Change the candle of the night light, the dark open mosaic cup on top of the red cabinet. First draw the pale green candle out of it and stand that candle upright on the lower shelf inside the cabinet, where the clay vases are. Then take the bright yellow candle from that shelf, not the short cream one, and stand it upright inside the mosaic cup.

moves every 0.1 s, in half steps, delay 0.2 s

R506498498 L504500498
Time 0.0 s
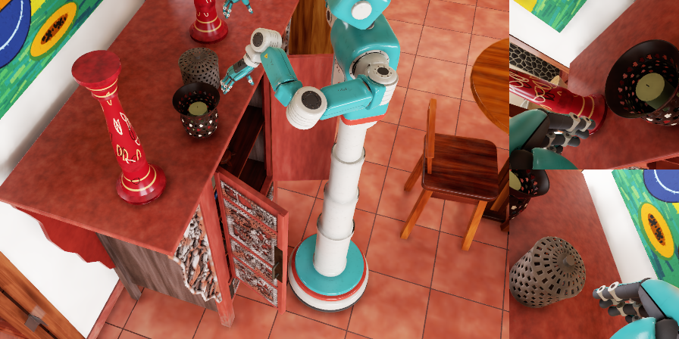C554 R479739574500600500402500481064t510492581i514569582m503570583r492570580l481569568e543712605 L479740497500600500598500519063t510508581i514431582m503430583r492430580l481431568e523721456

hold
Rr500493501l500499501
Ri501500500m501500500r500472496l501484505
Ri502500500r501461481l504464497 L504498496
Rm501500500r502467465l505460478
Rm501500500r502485469l503475470
Rl501493478
Rl500500489
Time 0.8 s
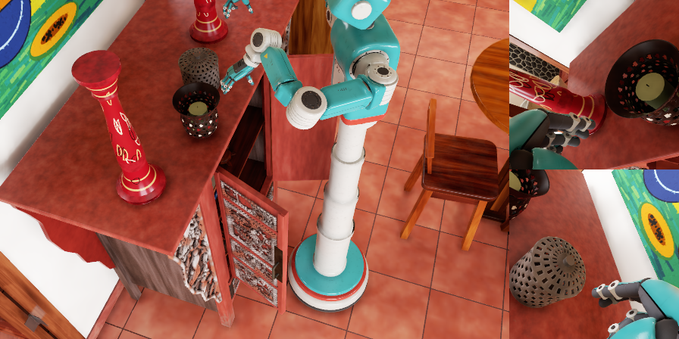C554 R479739574500600500402500481064t510492581i516569582m504570583r493527554l486527557e543712605 L479740497500600500598500519063t510508581i514431582m503430583r492430580l481431568e523721456

Rl500500497
R508498497494496506500l500501498 L507508490504498500500
R514496495483490513500l500501499 L510520477508496501500
R513502489477486518500 L515534461512494499500
R504512478475482518500 L520544451514494499500
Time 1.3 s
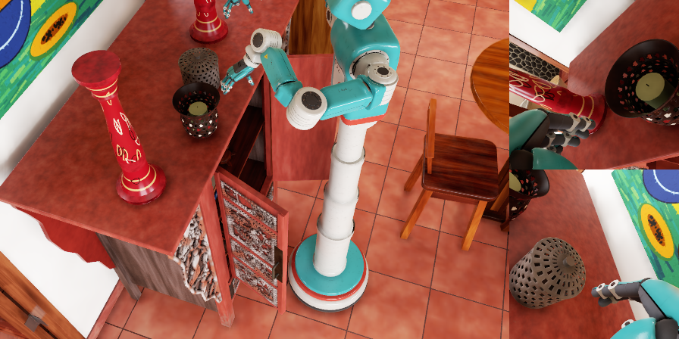C554 R479739574498600496402497480064t510492581i516569582m504570583r494527544l486525540e543719607 L480742496500600502598500519063t510508581i514431582m503430583r492430580l481431568e525723453

R494530470477484516500 L522554441516490499500
R486546465481488517500 L527564432518488499500
R485550461485490515500 L535568428518486499500
R487546457489490513500 L543568431518486499500
R483540455491494511500 L544564439516486501500
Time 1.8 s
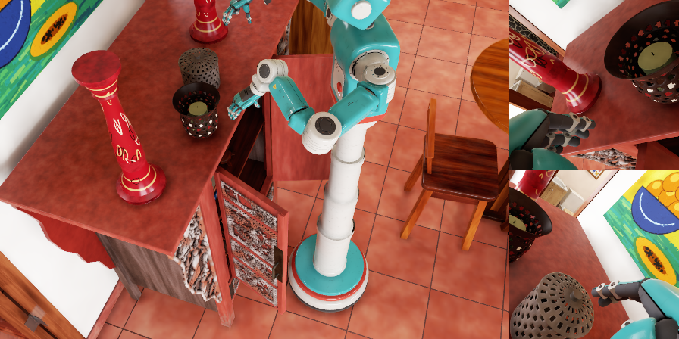C554 R477746567484595475408476470064t510492581i516569582m504570583r494527544l486526540e539745605 L485756482500599516596495527063t510508581i514431582m503430583r492430580l481431568e538734438

R473532454495496508500 L544558445512486503500
R464522447500494506500 L544552451510488501500
R456512437502494504500 L541548455508488501500
R453504424506494502500 L543544457508488503500
R452498412508494499500 L547542455508488503500
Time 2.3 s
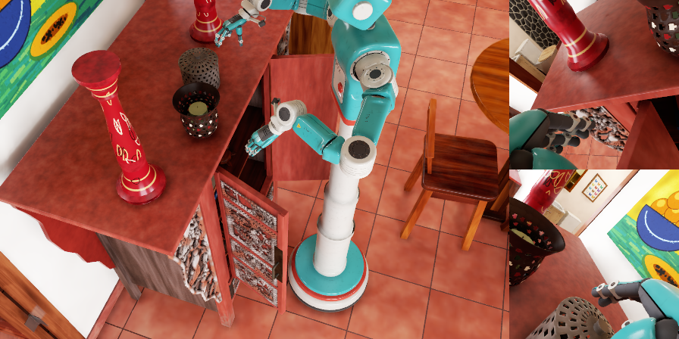C554 R469755553478593469412468465064t510492581i516569582m504570583r494527544l486526540e530752597 L496772467496596529592492538063t510508581i514431582m503430583r492430580l481431568e558738429

R453494406508496497500 L553540454508488503500
R455492405510500497500 L560538452506488500500
R460494407510504499500 L566534453504488500500
R462494411510504499500 L567530457504490500500
R467494421510504499500 L565524459504492500500
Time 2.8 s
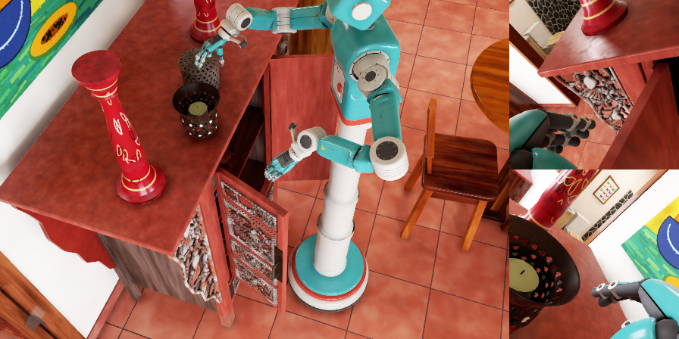C554 R455755529481595476412473460064t510492581i516569582m504570583r494527544l486526540e511752574 L509783454491594534587491548063t510508581i514431582m503430583r492430580l481431568e576732427

R477496434510502499500 L561520462502492500500
R483500451512502501500 L559516464502494500500
R490504465512504499500 L556512468502496500500
R495506482510504497500 L550508473502496502500
R500508496508504497500 L542504479
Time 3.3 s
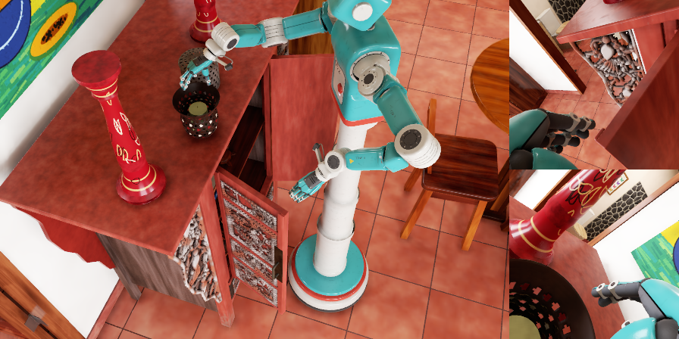C554 R447754510481597487411478460064t510492581i516569582m504570583r494527544l486526540e505745556 L525789443489593536584489554063t510508581i514431582m503430583r492430580l481431568e587722429

R504506502506502498500 L529502488502498500500
R504502504 L514502497
L506500502500500500500
L502500504
hold
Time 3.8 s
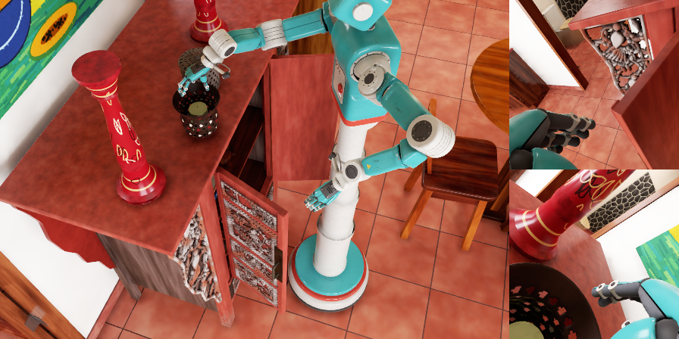C554 R447756509483598493410482461064t510492581i516569582m504570583r494527544l486526540e505744554 L532790438487592537583489555063t510508581i514431582m503430583r492430580l481431568e591720431

hold
hold
L504498504
R506498506 L504498506
R508498507
L504500506
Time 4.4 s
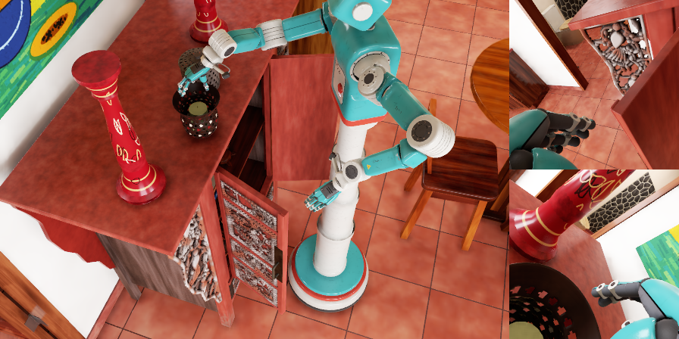C554 R447756509483598493410482461064t510492581i516569582m504570583r494527544l486526540e505744554 L532790438487592537583489555063t510508581i514431582m503430583r492430580l481431568e591720431

hold
hold
R504502504t500501500i500499500m500499500 L504498502
R504514502
R502528502
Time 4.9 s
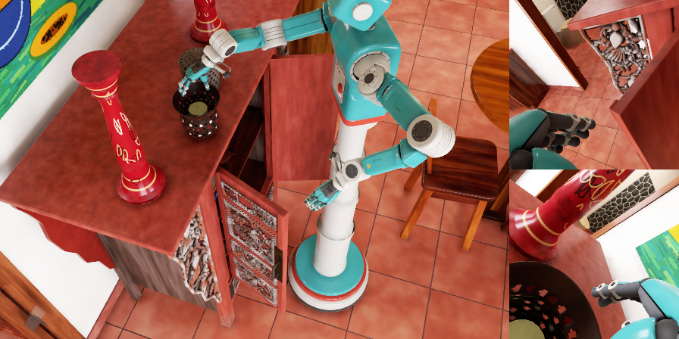C554 R447756509483598493410482461064t510493581i516569582m504570583r494527544l486526540e505745555 L532790439487592537583489555063t510508581i514431582m503430583r492430580l481431568e591720431

R502538502
R504544502
R504546504
R504544504
R504540504
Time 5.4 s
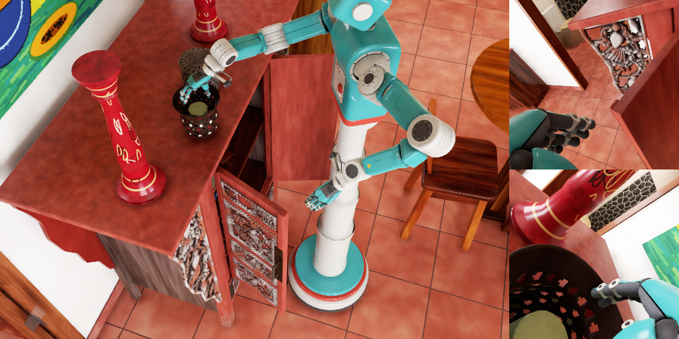C554 R447766509483598493410482461064t510493581i516568582m504569583r494527544l486526540e507750555 L532790438487592537583489555063t510508581i514431582m503430583r492430580l481431568e591720431

R504536502500500500500
R504530502
R504524504
R504518504
R504514504
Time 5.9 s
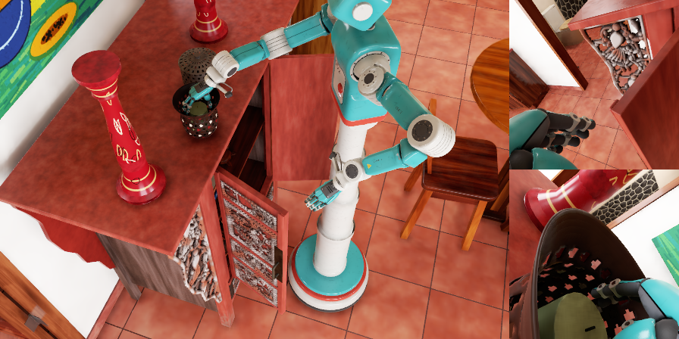C554 R447776509483598493410482461064t510493581i516568582m504569583r494527544l486526540e508754555 L532790438487592537583489555063t510508581i514431582m503430583r492430580l481431568e591720431

hold
R504502504
hold
Rt500508501i500493501m500495500
hold
Ri500498500m500495500
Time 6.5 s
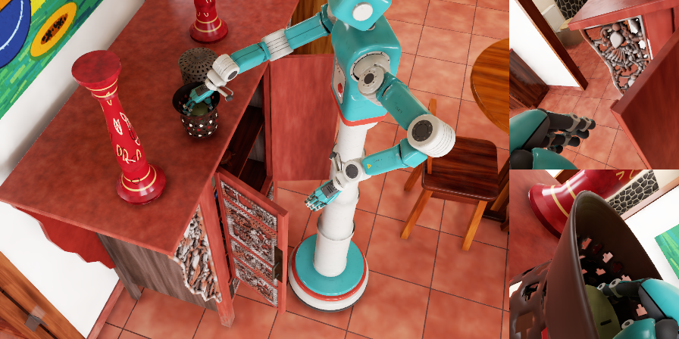C554 R447778509483598493410482461064t510494581i516568582m504569583r494527544l486526540e509755555 L532790438487592537583489555063t510508581i514431582m503430583r492430580l481431568e591720431

Rt500501500m500495500
Rm500495500
Rt500501500i500498501m500499500
Rt500519500i499489502m500492500r500500499l500500499
Rt502537494i499480501m500484498r500500498l500500498
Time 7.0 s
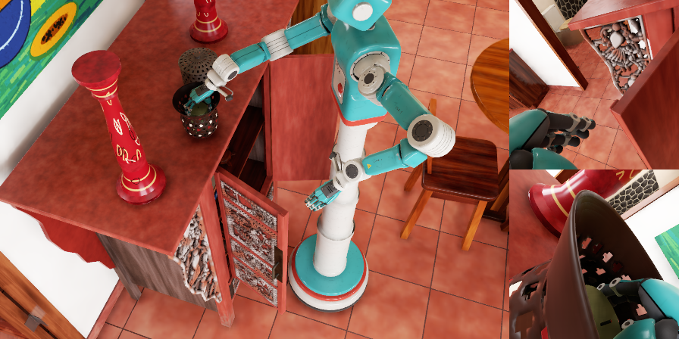C554 R447778509483598493410482461056t510498582i516566582m504562583r494527544l486526540e509755555 L532790438487592537583489555063t510508581i514431582m503430583r492430580l481431568e591720431

Rt504547485i498474498m499477495l501500498
Rr500500498
Rt504546484m500477494r500500498l501500498
hold
Rr500500498
